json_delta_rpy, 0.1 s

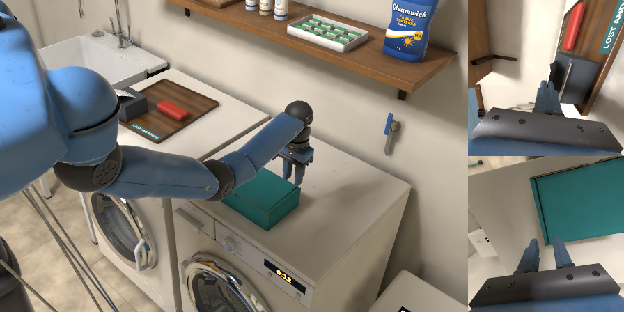R 686 -164 983, 2 0 -100, -10 100 0, 30. L 511 639 974, 98 11 -13, -13 -2 -99, 0. Base. Camera -145 -848 1887, 52 59 -61, 76 -66 1

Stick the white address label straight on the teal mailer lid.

{"left": {"position": {"x": -0.5, "y": -7.1, "z": 14.1}, "rotation": {"roll": -0.1, "pitch": 2.2, "yaw": -0.1}}}
